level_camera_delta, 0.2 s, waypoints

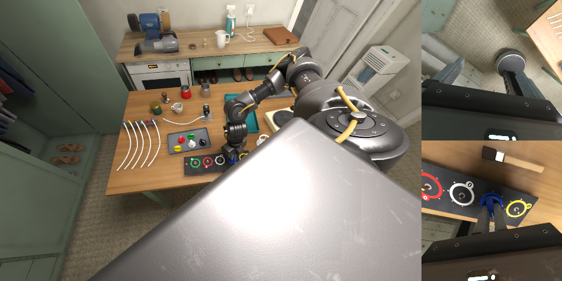R 113 689 346, 6 100 -7, 80 0 60, 11. L -598 335 -35, 0 100 0, 78 0 62, 110. Base. Head -38 57. Camera 746, 0 84 54, 100 0 0

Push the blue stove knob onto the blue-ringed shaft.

R500502500500500500489 L500500501 B500500500 E501500
